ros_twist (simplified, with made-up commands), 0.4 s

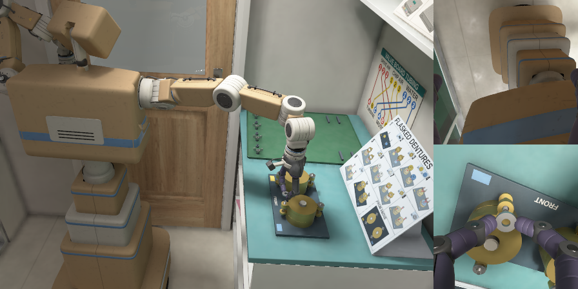R -262 -722 124, 0 1 -100, 93 37 0, 16, tips 0 -16 145, 0 16 146. L 184 129 172, 0 0 -100, 0 -100 0, 126, tips 0 75 146, 0 -74 147. Base. Camera -1135 -532 895, 82 4 -57, 7 -100 4

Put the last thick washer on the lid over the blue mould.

right_twist: {linear: {x: 0.002, y: -0.007, z: -0.049}, angular: {x: -0.02, y: 0.00, z: 0.00}}
right_gripper: {position: 0.001}
right_thumb: {thumb_x: 0.000, thumb_y: 0.000, thumb_z: 0.000}
right_index: {index_x: 0.000, index_y: 0.000, index_z: 0.000}
left_twist: {linear: {x: 0.000, y: 0.000, z: 0.000}, angular: {x: 0.00, y: 0.00, z: 0.00}}
left_gripper: {position: 0.126}
left_thumb: {thumb_x: 0.000, thumb_y: 0.000, thumb_z: 0.000}
left_index: {index_x: 0.000, index_y: 0.000, index_z: 0.000}
cmd_vel: {linear: {x: 0.000, y: 0.000}, angular: {z: 0.000}}
